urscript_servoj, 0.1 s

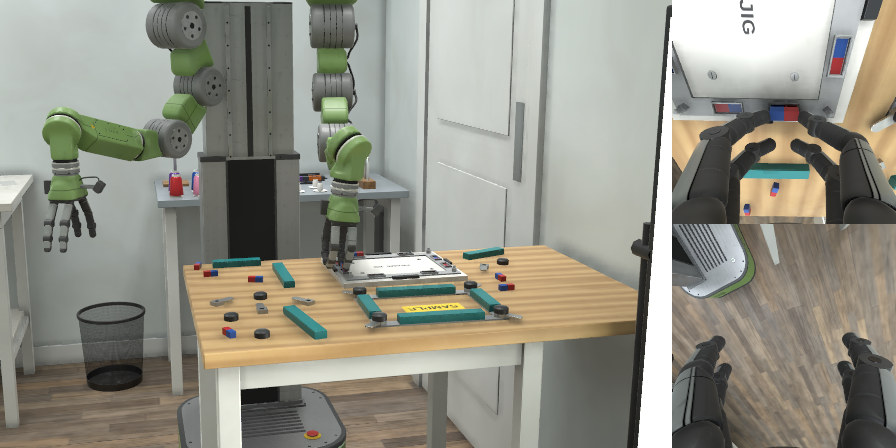R joints 50 -26 58 74 130 135 103, 306 -464 73, 0 1 -100, 92 -38 -1, 126, tips 18 -74 147, 18 74 147, -18 74 147, -18 -74 147. L joints -8 3 31 67 50 -124 -128, 518 106 39, 0 -12 -99, 100 -1 0, 28, tips 18 22 147, 18 -22 147, -18 -17 145, -18 16 145. Torso joints 766. Base. Camera 2313 -312 509, -95 22 -20, 23 97 0
servoj([0.8698, -0.4514, 1.0075, 1.2907, 2.2682, 2.3502, 1.7909]) # right
rq_move(0) # right
set_thumb([0.018, -0.074, 0.147]) # right
set_index([0.018, 0.074, 0.147]) # right
set_middle([-0.018, 0.074, 0.147]) # right
set_ring([-0.018, -0.074, 0.147]) # right
servoj([-0.1380, 0.0535, 0.5467, 1.1653, 0.8796, -2.1709, -2.2310]) # left
rq_move(198) # left
set_thumb([0.018, 0.022, 0.147]) # left
set_index([0.018, -0.022, 0.147]) # left
set_middle([-0.018, -0.017, 0.145]) # left
set_ring([-0.018, 0.016, 0.145]) # left
set_torso([0.766])
set_base([0.000, 0.000, 0.0000])

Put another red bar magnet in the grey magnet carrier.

servoj([-0.1377, 0.0570, 0.5389, 1.1624, 0.8722, -2.1590, -2.2390]) # left
rq_move(227) # left
set_thumb([0.018, 0.017, 0.146]) # left
set_index([0.018, -0.017, 0.145]) # left
set_base([0.000, 0.000, 0.0001])
